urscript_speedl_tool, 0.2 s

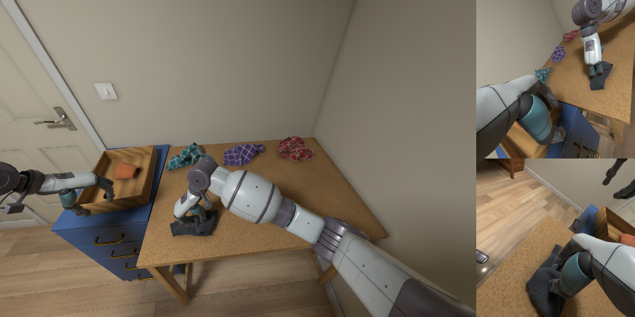R -165 660 372, 24 97 4, -96 24 -15, 21, tips 21 36 153, 30 78 155, 6 78 154. L -477 514 353, 0 100 0, -56 0 -83, 50, tips 22 -23 153, 30 -93 155, 6 -93 155. Base. Head -6 41. Camera 1506, 0 66 75, 100 0 0

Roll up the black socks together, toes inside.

speedl(in_tool([0.001, 0.016, -0.005, -0.46, 0.00, 0.00]), a=5) # right
rq_move(190) # right
set_thumb([0.001, -0.018, 0.001]) # right
set_index([0.000, 0.008, 0.000]) # right
set_middle([0.000, 0.007, 0.000]) # right
speedl(in_tool([0.000, 0.000, 0.000, 0.00, 0.00, 0.00]), a=5) # left
rq_move(148) # left
set_thumb([0.000, 0.000, 0.000]) # left
set_index([0.000, 0.000, 0.000]) # left
set_middle([0.000, 0.000, 0.000]) # left
set_base([0.000, 0.000, 0.00])
set_head([0.00, 0.00])
